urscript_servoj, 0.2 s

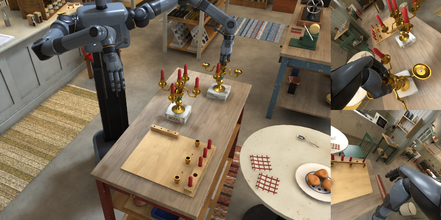R joints 79 45 -47 90 -123 91 -127, 606 -25 424, 0 0 -100, 100 0 0, 96, tips 17 -13 122, 29 106 123, 6 107 125, -18 107 121. L joints 53 117 -99 70 -25 61 91, 341 675 271, -24 14 -96, -83 48 28, 21, tips 18 -29 123, 25 -66 124, 6 -65 124, -13 -41 65. Torso joints 796. Base. Camera 1791 -180 1205, -74 24 -63, 31 95 0
servoj([1.3757, 0.7783, -0.8223, 1.5655, -2.1497, 1.5952, -2.2193]) # right
rq_move(0) # right
set_thumb([0.017, -0.013, 0.122]) # right
set_index([0.029, 0.106, 0.123]) # right
set_middle([0.006, 0.107, 0.125]) # right
set_ring([-0.018, 0.107, 0.121]) # right
servoj([0.9206, 2.0452, -1.7195, 1.2192, -0.4449, 1.0632, 1.5811]) # left
rq_move(200) # left
set_thumb([0.018, -0.029, 0.123]) # left
set_index([0.025, -0.066, 0.124]) # left
set_middle([0.006, -0.065, 0.124]) # left
set_ring([-0.013, -0.041, 0.065]) # left
set_torso([0.796])
set_base([0.000, 0.000, 0.0000])

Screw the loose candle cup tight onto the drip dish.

servoj([1.3743, 0.7808, -0.8212, 1.5673, -2.1486, 1.5949, -2.2199]) # right
servoj([0.9163, 1.9665, -1.6868, 1.1052, -0.4913, 1.2732, 1.1678]) # left
rq_move(242) # left
set_thumb([0.018, -0.042, 0.119]) # left
set_index([0.025, -0.060, 0.122]) # left
set_middle([0.006, -0.058, 0.121]) # left
set_ring([-0.013, -0.041, 0.062]) # left
set_base([0.000, 0.000, -0.0003])
